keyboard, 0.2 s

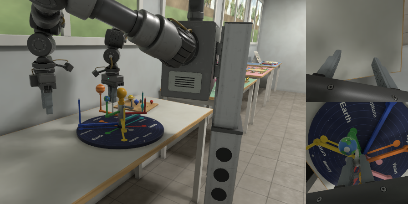R -186 291 1103, 0 100 0, -76 0 65, 14. L -350 238 767, 0 100 0, 54 0 -84, 65. Base. Camera 469, 1 26 97, 100 -3 0

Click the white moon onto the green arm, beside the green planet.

R> f6 x14
